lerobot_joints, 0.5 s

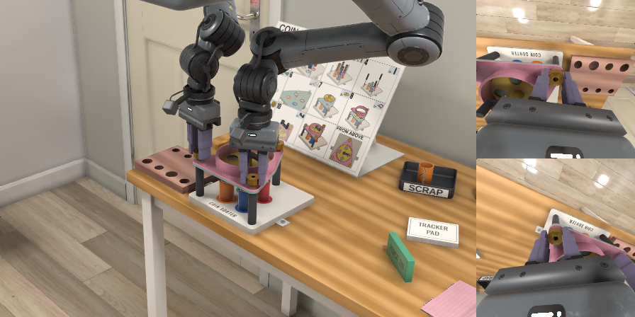R joints 51 18 -116 119 -75 -50 160, 136 -82 113, 0 0 -100, -54 84 0, 28. L joints 68 7 -135 121 -59 -42 -165, 138 88 115, 0 1 -100, 12 99 1, 28. Torso joints 692. Base. Camera -777 -927 770, 64 63 -44, 70 -71 2
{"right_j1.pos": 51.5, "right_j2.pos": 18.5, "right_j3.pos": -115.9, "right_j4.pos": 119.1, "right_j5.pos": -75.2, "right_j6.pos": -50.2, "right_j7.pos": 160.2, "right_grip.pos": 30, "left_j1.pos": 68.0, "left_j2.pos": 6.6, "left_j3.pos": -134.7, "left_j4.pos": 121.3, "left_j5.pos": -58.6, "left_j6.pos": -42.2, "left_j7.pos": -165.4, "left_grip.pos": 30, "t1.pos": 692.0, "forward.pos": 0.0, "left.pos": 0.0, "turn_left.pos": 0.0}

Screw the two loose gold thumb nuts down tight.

{"right_j1.pos": 50.3, "right_j2.pos": 19.1, "right_j3.pos": -114.5, "right_j4.pos": 119.1, "right_j5.pos": -76.3, "right_j6.pos": -50.8, "right_j7.pos": 171.1, "right_grip.pos": 40, "left_j1.pos": 74.2, "left_j2.pos": -1.3, "left_j3.pos": -142.0, "left_j4.pos": 122.0, "left_j5.pos": -50.8, "left_j6.pos": -39.1, "left_j7.pos": -172.1, "left_grip.pos": 40, "t1.pos": 691.7, "forward.pos": 0.0, "left.pos": 0.1, "turn_left.pos": 0.0}
